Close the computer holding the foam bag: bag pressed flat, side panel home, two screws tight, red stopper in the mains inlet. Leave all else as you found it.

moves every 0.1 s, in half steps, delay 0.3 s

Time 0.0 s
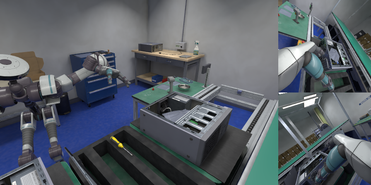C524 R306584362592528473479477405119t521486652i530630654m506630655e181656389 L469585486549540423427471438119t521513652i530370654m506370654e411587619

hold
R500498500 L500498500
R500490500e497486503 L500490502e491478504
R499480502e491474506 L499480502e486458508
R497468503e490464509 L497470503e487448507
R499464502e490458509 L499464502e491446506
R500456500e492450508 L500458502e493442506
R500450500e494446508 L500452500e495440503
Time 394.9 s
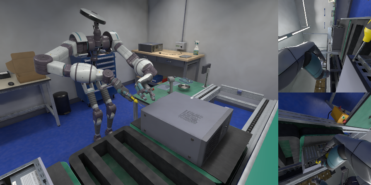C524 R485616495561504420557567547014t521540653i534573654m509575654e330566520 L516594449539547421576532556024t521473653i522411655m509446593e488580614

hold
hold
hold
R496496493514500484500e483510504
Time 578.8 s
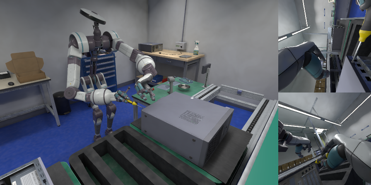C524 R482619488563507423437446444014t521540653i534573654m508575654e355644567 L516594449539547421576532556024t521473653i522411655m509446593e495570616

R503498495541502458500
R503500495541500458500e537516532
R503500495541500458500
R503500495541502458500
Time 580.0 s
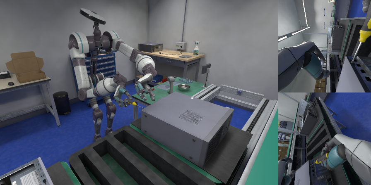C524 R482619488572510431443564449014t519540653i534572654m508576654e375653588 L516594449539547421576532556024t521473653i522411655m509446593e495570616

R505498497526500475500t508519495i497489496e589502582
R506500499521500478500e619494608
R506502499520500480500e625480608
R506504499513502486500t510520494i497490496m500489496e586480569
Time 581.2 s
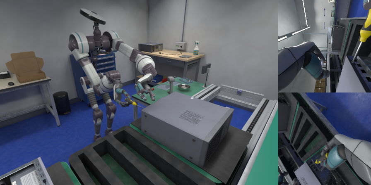C524 R482618488576507435469591474014t522539653i533573654m509575654e402652613 L516594449539547421576532556024t521473653i522411655m509446593e495570615

R502500500482500519500e447514462
R500502498486500516500t505520494m500492497
L500500500
R502500500
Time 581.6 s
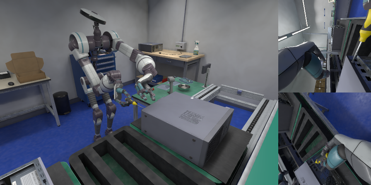C524 R482618488575508434462587468014t523539653i533573654m509575654e397653609 L516594449539547421576532556024t521473653i522411655m509446593e495570616

hold
hold
hold
R500500498e489502488
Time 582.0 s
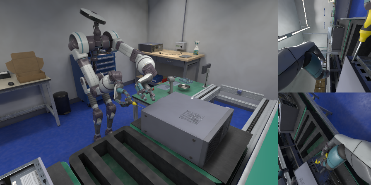C524 R482618488575509434460585466014t523540653i533573654m509575654e395653608 L516594449539547421576532556024t521473653i522411655m509446593e495569616

R498500500e479504481
Re476504479
R497500503t503519494e477504481
R495500505500500500500e475504482
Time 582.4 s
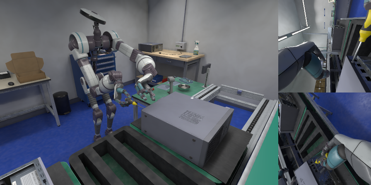C524 R482618488575509434460585466014t523540653i533574654m509575654e393654606 L516594449539547421576532556024t521473653i522411655m509446593e495569616

R493500506497500503500e467504476
R495498505481500521500e451504461
R500498506461502541500t501519494
R501500504449502552500
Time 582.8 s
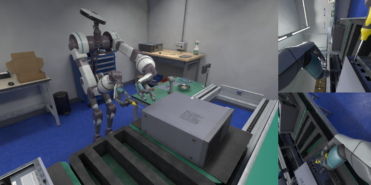C524 R481619489575509434459584465014t524540653i533574654m509574654e387655602 L516594449539547421576532556024t521473653i522411655m509446593e495569616

R505500503439500561500e440500460 L500500500
R505500503431498569500
R502502501428498574500
R500504502426500575500e435490455
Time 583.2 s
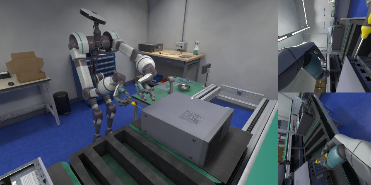C524 R481618490569512429431540439014t523540653i533574654m509574654e376655593 L516594449539547421576532556024t521473653i522411655m509446593e495569616

R500504502426498573500
R502504501426498575500
R502502500426498575500
R502504500426498575500e426456422
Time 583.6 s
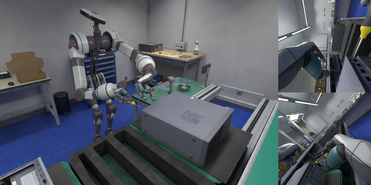C524 R481619490564510424428474436014t523540653i533574654m509574654e363653583 L516594449539547421576532556024t521473653i522411655m509446593e495569616

R500504498426498575500
R499502496435498566500t500519494i498488496
R499504496
R501500498495496505500
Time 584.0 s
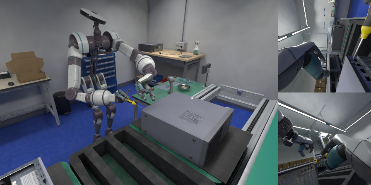C524 R481619490560503420460414467014t523540653i533574654m509574654e348644568 L516594449539547421576532556024t521473653i522411655m509446593e495569616

R504498499505496495500e503498495
hold
hold
hold
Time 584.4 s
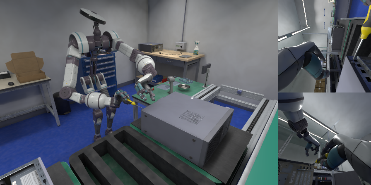C524 R481620490561501421473406479014t523540653i534574654m509575654e344641563 L516594449539547421576532556024t521473653i522411655m509446593e495570616

hold
hold
hold
R500498502
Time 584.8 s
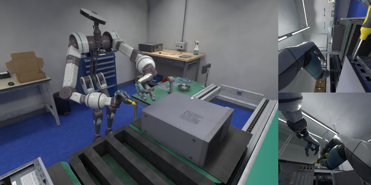C524 R481620489561501421473406478014t523540653i534574654m509575654e344641563 L516594449539547421576532556024t521473653i522411655m509446593e495570616

hold
R500498502
R502498501
R502498500
R503498497
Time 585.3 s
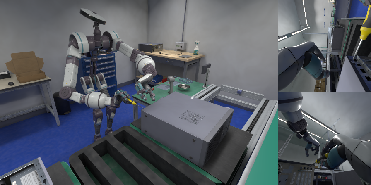C524 R481619490561501421473406478014t523540653i534574654m509575654e344641563 L516594449539547421576532556024t521473653i522411655m509446593e495570616

R503500497
R505500497t499519494m500492496
R505500495
R503500495
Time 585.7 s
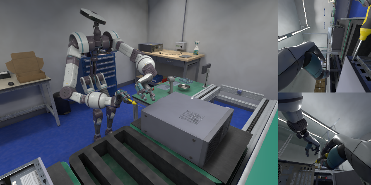C524 R482619489561501421473406478014t523540653i534574654m509575654e345641563 L516594449539547421576532556024t521473653i522411655m509446593e495570616

R501500498
hold
hold
hold
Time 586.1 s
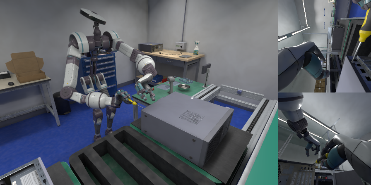C524 R483619489561501421473406478014t521540653i534573654m509575654e346641563 L516594449539547421576532556024t521473653i522411655m509446593e495570616

hold
R501500498t502525491i497486495m499488495
Rt502526491
R503500497i497485494m499487494
R503500495t502526490
R505500495
hold
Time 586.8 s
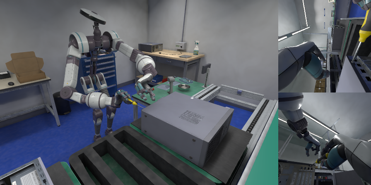C524 R483619489561501421473406478014t521540653i533573654m508575654e346641563 L516594449539547421576532556024t521473653i522411655m509446593e495570616

R505500495
hold
hold
R506500492
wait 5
R506500492516500483500
R506500492533500467500e537522530
R507500494539502459500e545526538
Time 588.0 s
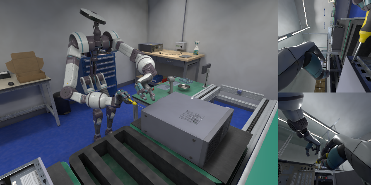C524 R483619489561501421473406478013t521540652i533573654m508575653e346641563 L516594449539547421576532556024t521473653i522411655m509446593e495570616

R507500494538502461500e545524538
R507502494525502475500t506527491i498487495e531516525
hold
R504502493503500497500
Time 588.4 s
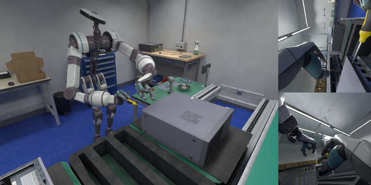C524 R483619489562504422451424457013t518540652i533571653m508575653e353646570 L516593449539547421576532556024t521473653i522411655m509446593e495569616

hold
hold
Rt509528491
hold
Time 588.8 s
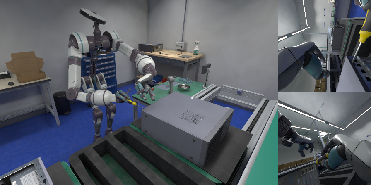C524 R483619488562505422448428454013t518540652i534571653m508575653e354647571 L516594449539547421576532556024t521473653i522411655m509446593e495569616

hold
R507500494516500483500
R506498492533500467500
R509498494541500458500
R509500494539502459500t510528490e546516536
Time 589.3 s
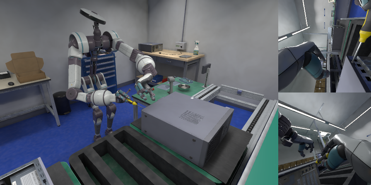C524 R483619488562505422447429453013t518540653i534571653m508575653e355647572 L516594449539547421576532556024t521473653i522411655m509446593e495569616

R506502492526502475500e534508520
hold
Rt513528490i497489496
R506502492501500498500
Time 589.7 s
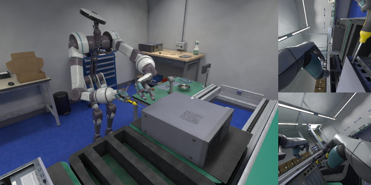C524 R483619489564508424432460439013t517540652i534570653m508576654e362651579 L516593450539547421576532556024t521473653i522411655m509446593e495569616

hold
hold
hold
Rt514528490
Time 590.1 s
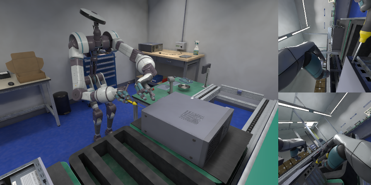C524 R483619488564508424431462438013t517540652i534571653m508576654e362651580 L516593449539547421576532556024t521473653i522411655m509446593e495569616

R506502492503500497500
R506500492512500489500
R506500492520500480500
R508500492523500476500t515528490i497488495
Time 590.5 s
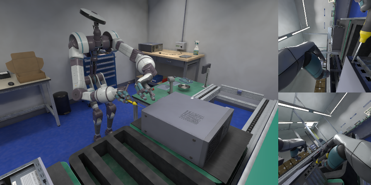C524 R483619488564508424431463438013t517540652i534571653m508576654e362651580 L516593449539547421576532556024t521473653i522411655m509446593e495569616

R508500492523500476500
R506500492516500483500
R506502492
Rt516529489
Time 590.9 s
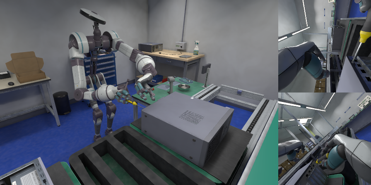C524 R483618488566509425427482434013t517540652i534571653m508576654e366653584 L516593449539547421576532556024t521473653i522411655m509446593e495569616

hold
hold
Rt517529490m499485494
hold
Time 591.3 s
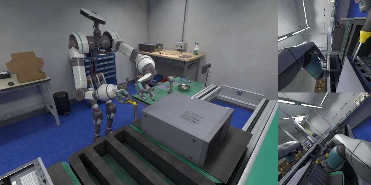C524 R483618488566510425427485434013t518540652i534571653m508576654e367653585 L516594449539547421576532556024t521473653i522411655m509446593e495570616

hold
R506502492512500489500e515496500
R506500492522500480500e516494492
R506498492526500475500t518529489i497487495e514490484
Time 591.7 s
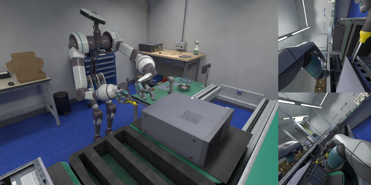C524 R483618488566510425427485434013t518540652i534571653m508576654e367653585 L516593449539547421576532556024t521473653i522411655m509446593e495569616

R506502490525500475500e516492492
R506500492516500483500e516496500
Re515498500
R508502492
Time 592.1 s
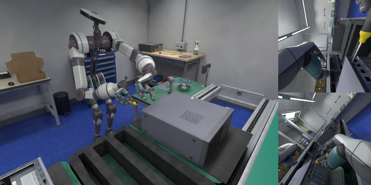C524 R483618488567510427426506433013t518540652i534571653m508576654e368652583 L516593449539547421576532556024t521473653i522411655m509446593e495569616

hold
hold
hold
hold
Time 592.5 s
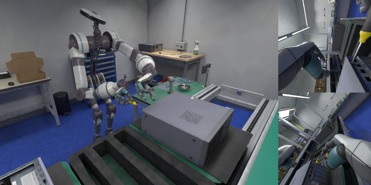C524 R483618488568511427426509433013t518540652i534571653m508576654e369652584 L516593449539547421576532556024t521473653i522411655m509446593e495569616

R507502494495500505500t517527490m500486494
R507502494487500514500t517525491i496488495m500487494
R505502495484500517500t516524492i496489496m500488495
R505502495484500517500
R505502495484500519500t515523492i497489496
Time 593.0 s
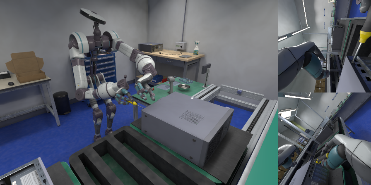C524 R483618488567511426426502433013t518540652i534571653m508576654e368652583 L516594449539547421576532556024t521473653i522411655m509446593e495569616

R503502497484500517500t515523493e487492481
R503502497490500509500
hold
Rt512522493m500490496
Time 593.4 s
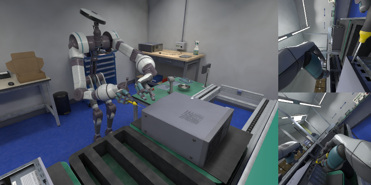C524 R483618488565510425427483434014t520540653i533572654m508576654e364651579 L516594449539547421576532556024t521473653i522411655m509446593e495569616

Ri498489496
hold
hold
hold
hold
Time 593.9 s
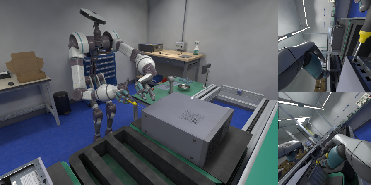C524 R483618488565509425427481434014t522540653i534573654m508575654e364650579 L516594449539547421576532556024t521473653i522411655m509446593e495570616

R501500498
hold
R500502498
R500502500
R498500500t508521493i497487495m500492496
R497500503t505520493
